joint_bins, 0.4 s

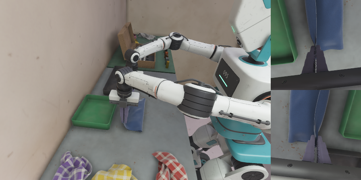R joints 100 14 -106 61 105 -83 -46, 579 -100 51, 0 0 -100, 100 1 0, 7. L joints 106 12 -117 61 -65 78 -47, 581 102 53, 1 0 -100, -100 -1 -1, 4. Torso joints 268. Base. Camera 484 626 624, 7 -81 -58, -99 -12 4

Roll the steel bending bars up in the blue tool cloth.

140 138 133 151 131 120 141 11 143 139 131 156 130 132 143 0 128 128 128 128
